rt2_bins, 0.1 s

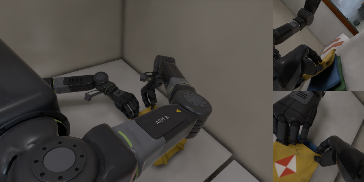R 510 -20 100, -13 -45 -88, 8 88 -46, 5, tips 16 37 125, 21 56 126, 4 57 126, -13 51 122, -28 53 109. L 394 -10 101, 9 -67 -74, 6 74 -67, 4, tips 15 -36 125, 21 -56 126, 4 -55 125, -12 -49 121, -28 -51 109. Base. Camera 2 -344 682, 59 49 -64, 68 -72 8

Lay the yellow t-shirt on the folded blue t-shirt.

0 128 131 125 126 128 129 255 128 128 128 128 128 128 128 128 128 128 128 128 128 128 128 129 131 124 126 128 128 255 128 128 128 128 128 128 128 128 128 128 128 128 128 128 128 128 128 128
